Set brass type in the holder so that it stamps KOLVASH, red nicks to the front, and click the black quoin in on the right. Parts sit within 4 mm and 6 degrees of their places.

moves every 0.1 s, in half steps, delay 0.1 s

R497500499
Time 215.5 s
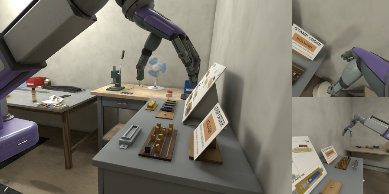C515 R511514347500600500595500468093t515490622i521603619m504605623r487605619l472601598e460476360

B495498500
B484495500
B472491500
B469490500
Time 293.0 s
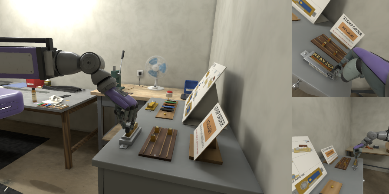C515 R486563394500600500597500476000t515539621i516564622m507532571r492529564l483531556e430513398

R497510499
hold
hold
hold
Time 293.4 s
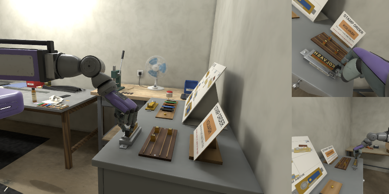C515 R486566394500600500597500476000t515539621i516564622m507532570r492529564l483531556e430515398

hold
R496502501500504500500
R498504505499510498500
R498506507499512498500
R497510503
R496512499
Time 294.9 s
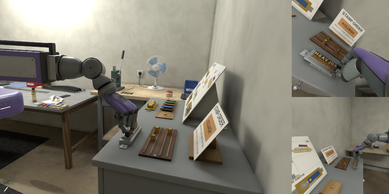C515 R486567395501600500595499470000t515539621i516564622m507532570r492529564l483531556e430516400

R497484499
Rt502509496r500500499
hold
hold
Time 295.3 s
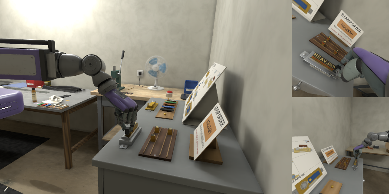C515 R486565395501600500595499470000t515539621i516564622m507532570r492529564l483531556e430514400

hold
R497502499500502500500
R497508499500504500500
R497510499502506499500
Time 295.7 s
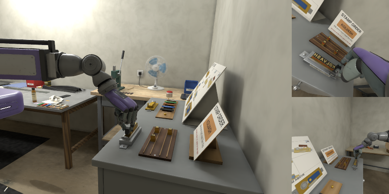C515 R486565395500600499595499469000t515540621i516564622m507532570r492529564l483531556e430514400

R497512499
R497512499500502500500
R498512501
R498510501
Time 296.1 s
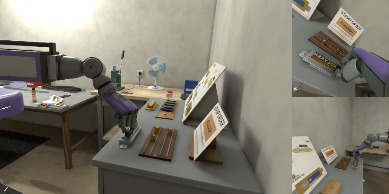C515 R486567395500600500594500467000t515540621i516564622m507532570r492529564l483531556e431516401

hold
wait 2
Rt501507498i501494499
Rt500502500i500498500r500500499
Rt500499500i500501500r500500499l499500500
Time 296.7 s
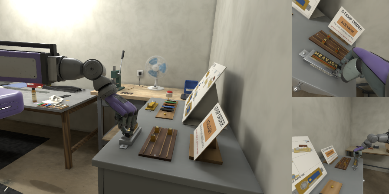C515 R486569395500600500594500467000t515539621i516564622m507532570r492529564l483531556e431517401

Rr499500500l499500500
Rt500499500i500501500r499500500l501500500
Ri500501500r500500501l501500500
Rt500497500i500503500r501500500
Rt500489500i499508500m500500505r500500503l500500505
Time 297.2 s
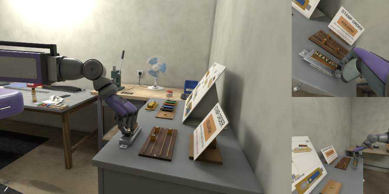C515 R486569395500600500594500467000t515537621i516566623m507532570r492528564l483531556e431517401

R497500499t500486500i499509500m500502511r500501506
Rm500503508l500501507
Ri500502500m500501504r499503506l500500507
Ri500499500m499501503r499502505l500501508
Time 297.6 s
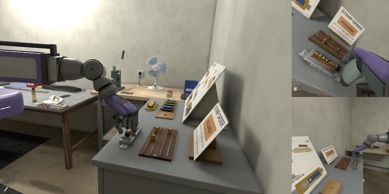C515 R486569395500600500594500467014t515525621i515574623m507534579r492529570l483531561e431517401

Rt500499501i500498500m499501503r499502504
Ri500498500m499503505r500501503l500501505
Rm500501503r500500502l500501502
Rm500501503l500501502
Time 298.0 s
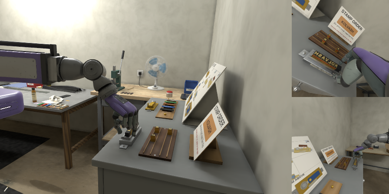C515 R486569395500600500594500467017t515522622i515573623m506535582r491532576l482532568e431517401

Rr500499501
Rm500501502
R497492499m500500502
R497482499
R501478497m500500501
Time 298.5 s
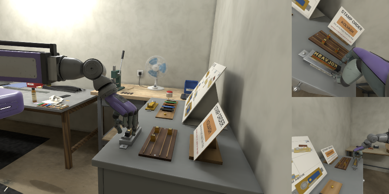C515 R486568395500600500594500467017t515522622i515573623m506536586r491531578l482532570e431517401

R508480493
R519488487
R530496483
R528502484
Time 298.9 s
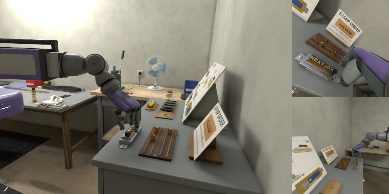C515 R489564393500600500594500467017t515522622i515573623m506536587r491531578l482532570e433514400

R516504490
R503506497
R499508498500500500500
R497510499
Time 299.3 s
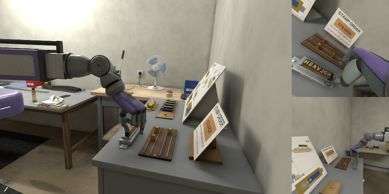C515 R493565392500600500594500467017t515522622i515573623m506536587r491531578l482532570e437514398

R497514499
R497518499
R499520498t501500500
hold
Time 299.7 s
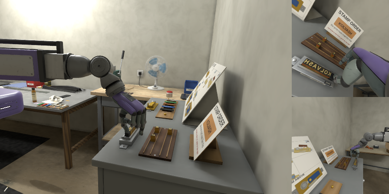C515 R492566392499600500594501467017t514522621i515573623m506536587r491531578l482532570e438515398

Rt501501501
hold
hold
R497500499
R497480499t502502502
